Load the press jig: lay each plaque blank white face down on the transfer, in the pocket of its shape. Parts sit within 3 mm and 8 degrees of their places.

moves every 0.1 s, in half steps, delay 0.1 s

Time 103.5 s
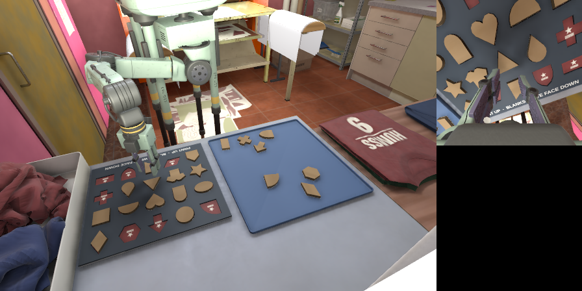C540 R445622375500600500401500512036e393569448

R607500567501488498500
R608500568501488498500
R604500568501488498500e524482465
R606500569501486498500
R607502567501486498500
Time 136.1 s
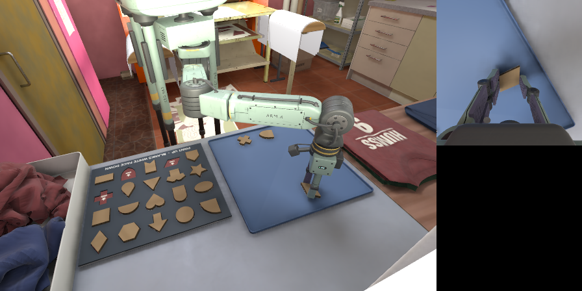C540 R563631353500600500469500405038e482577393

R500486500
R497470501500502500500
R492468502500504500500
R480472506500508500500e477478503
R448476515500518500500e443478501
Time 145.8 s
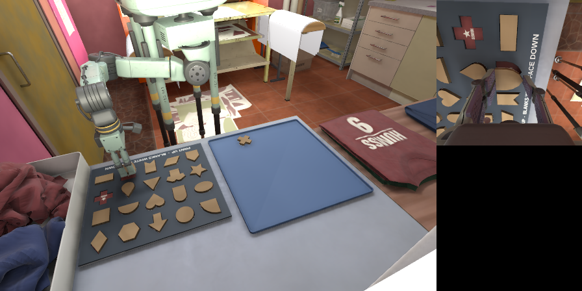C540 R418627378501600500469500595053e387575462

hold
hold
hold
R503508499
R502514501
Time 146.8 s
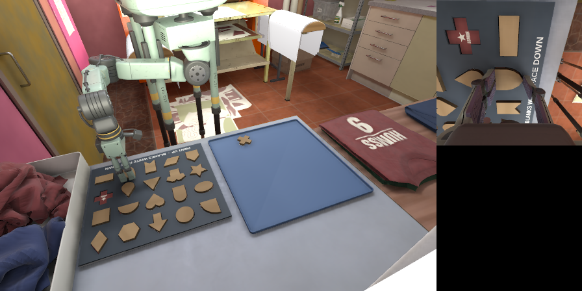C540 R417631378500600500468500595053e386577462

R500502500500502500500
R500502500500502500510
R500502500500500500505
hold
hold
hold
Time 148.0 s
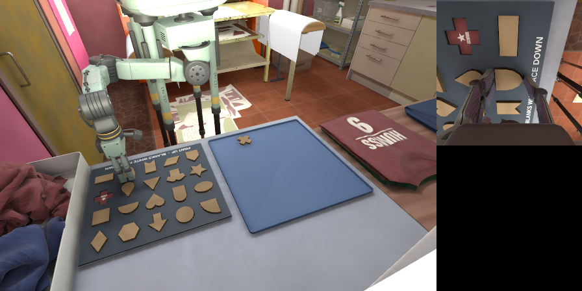C540 R417630378500600500469500595058e386577462

R512470503500498500500
R534474509500492500500e504480498
R564478518500488500500e505482491
R589484526500482500500e507486485
R609490533500478500500e510486476
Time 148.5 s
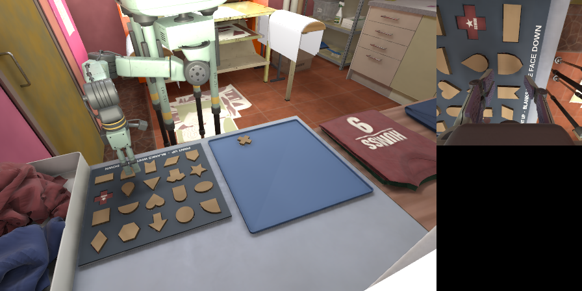C540 R428623380500600500463500593058e388572460

R619494535500476500500e512488465
R620496538501476498500e514492457
R620500540501476498500e520492449
R622500542501476498500e527486439
R619500539501476498500e534486432
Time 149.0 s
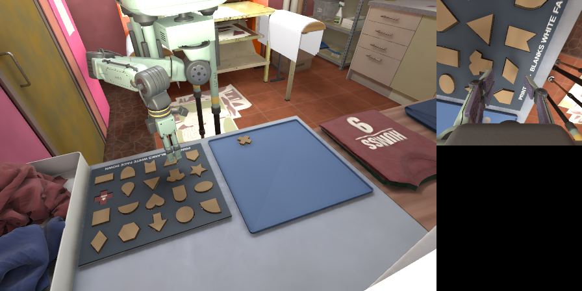C540 R460622391500600499442500582058e393569448

R621500543501476498500e543484425
R617500546501476498500e551482423
R619500547501476498500e562480418
R618502548501476498500e573480415
R617504550501476498500e583478417
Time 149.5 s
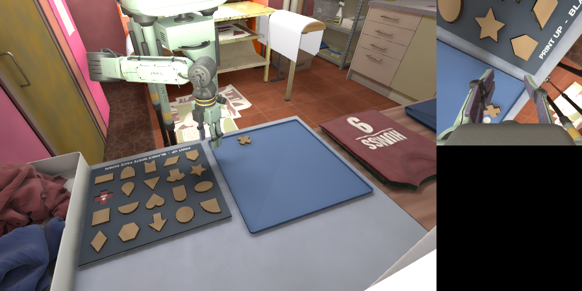C540 R493622403499600500425500567058e409563426

R611508549501478498500
R594514541499480497500
R573520530499484497500
R543524517501492498500
R517518506
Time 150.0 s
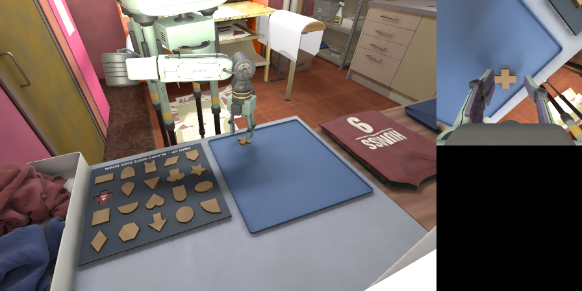C540 R518626415500600500414500552058e429560410

R505508503
hold
hold
hold
R499512497500498500500
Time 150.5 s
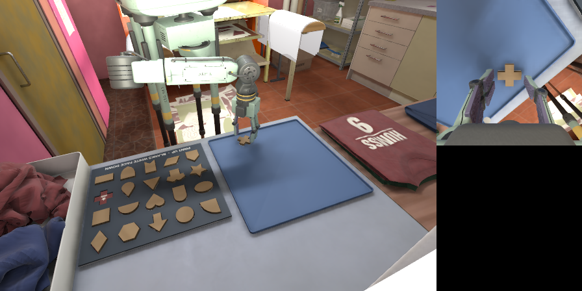C540 R519627415500600500414500552058e429561409

R498524499
R500522500
R500514500500500500487
hold
R500502500
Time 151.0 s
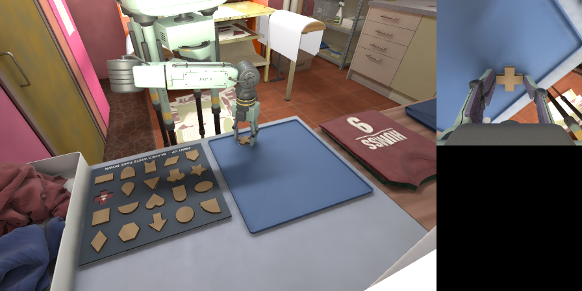C540 R519632415500600500414500551058e429563408

hold
hold
hold
hold
hold
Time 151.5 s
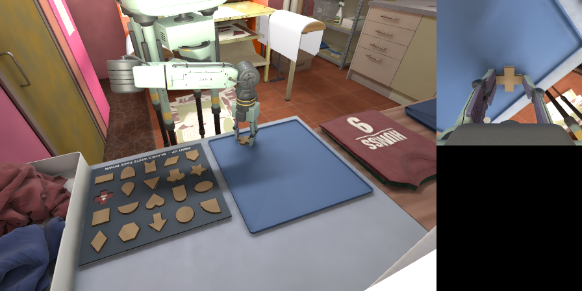C540 R519632415500600500414500551051e429563408

R500498500500500500493
R500484500500500500504
R498470499
R491470495500502500500e492480514
R481472489500504500500e481484519
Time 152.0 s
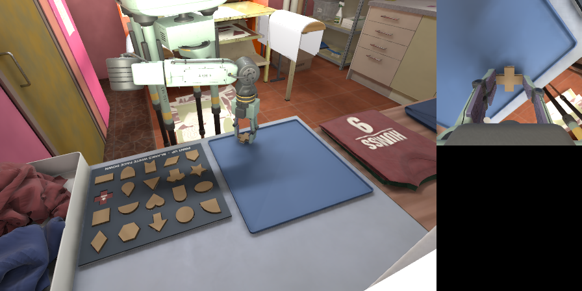C540 R519627415500600500414500551051e428561410

R453476476500508500500
R426480460500514500500
R401486447500518500500
R388492439499520502500e414516576
R382496436499522502500e423514580
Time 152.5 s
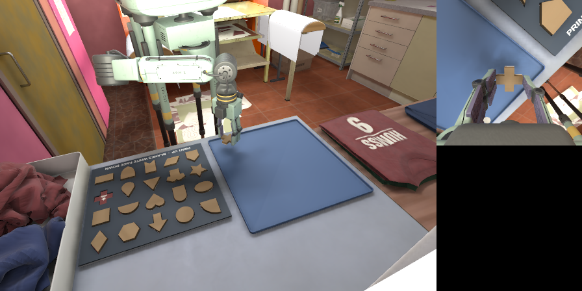C540 R497622403501600500422501563051e409564425

R383498438501522503500e438518572
R384500437499520502500e452520564
R384502437499520502500e459516559
R382502436499522502500e469512551
R382502436499522502500e478510540
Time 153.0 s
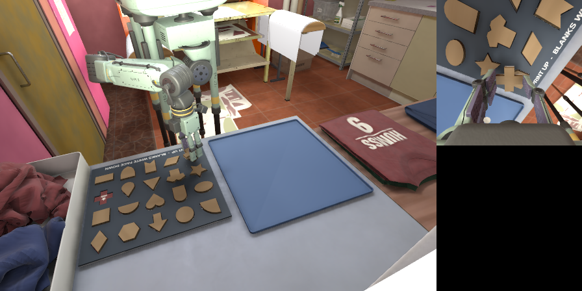C540 R465622385501600500436500577051e395569443

R382500436499522502500e483510532
R381500434499522502500e489506522
R381500434499522502500e493508512
R381502434499522502500e498508499
R385504435499520502500e502506492
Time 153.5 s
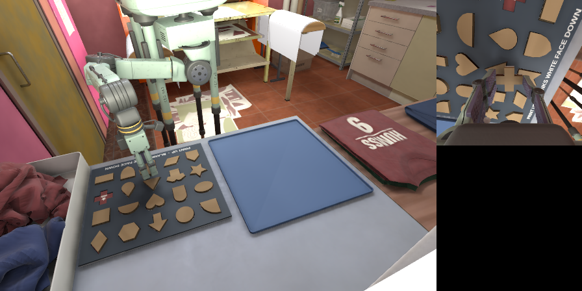C540 R432622368501600501454500589051e392572448

R387506436498520503500e506506483
R399512443498518503500e508506479
R415518451498516503500e509508477
R445524467499510502500
R472524481499506502500
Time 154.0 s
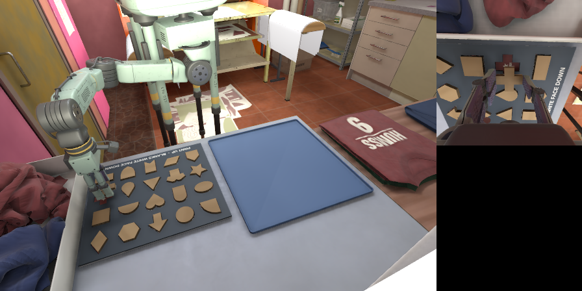C540 R406626354501600500468500595051e393575443

R492516490
hold
hold
hold
R503506499
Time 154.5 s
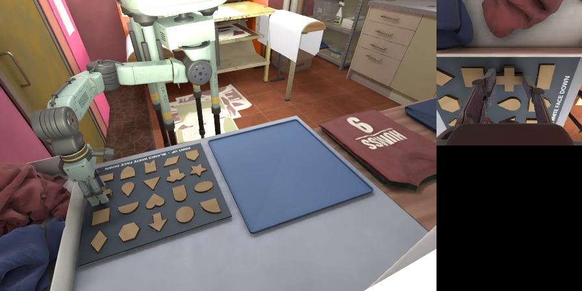C540 R405628353500600500469500595051e394576443

R502512501
R500514500
R500512500
R500508500
hold
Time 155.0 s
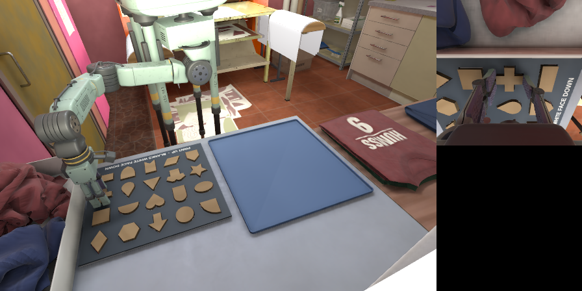C540 R406631353500600500469500595051e393578443

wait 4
R498502499
hold
R500502500
hold
hold
R500502500500498500510
R500502500500498500505
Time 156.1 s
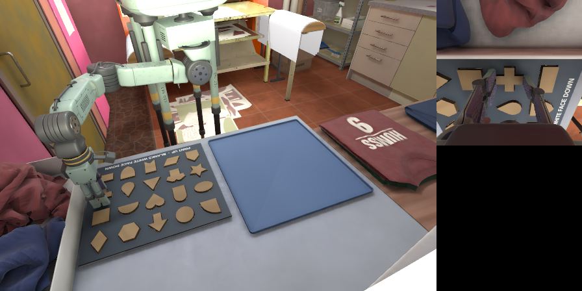C540 R405631353500600500469500595051e393578443

R500502500500500500500
hold
R500494500
R500480500
R503474499500502500500
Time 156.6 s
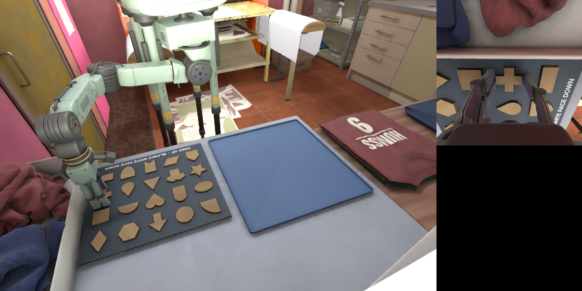C540 R405630353500600500469500595057e393577443

R505478499500504500500
R516468496500514500538e508474495
R530444493500526500500
R545420492500536500500
R553404490500544500500
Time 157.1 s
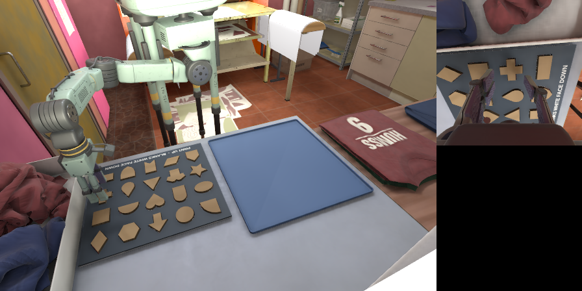C540 R410618352500600500483500599064e396569440

R553402490500546500500e531440479
R548410490500542500500
R535436493500530500500
R519466495501516498500
R511484497501508498500
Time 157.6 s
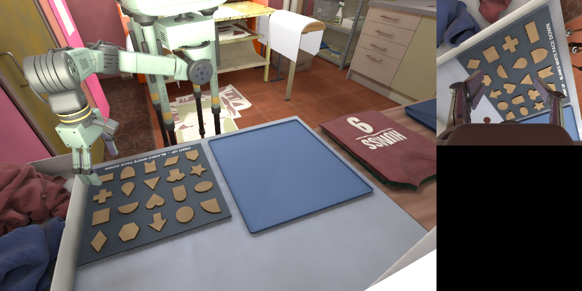C540 R422596350500600500518500598094e403558435

R503496499
hold
hold
hold
hold
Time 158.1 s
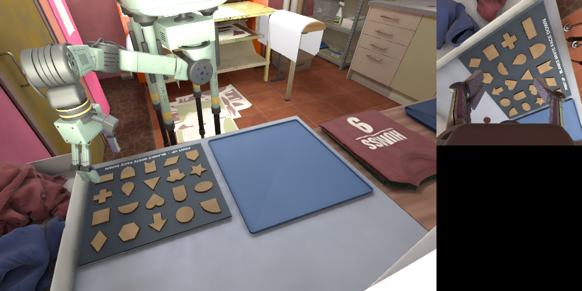C540 R423595350500600500521500598094e404558435

hold
hold
hold
hold
hold
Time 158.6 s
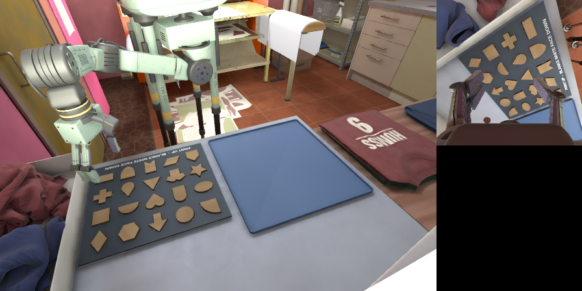C540 R423595350500600500521500598094e404558435

done
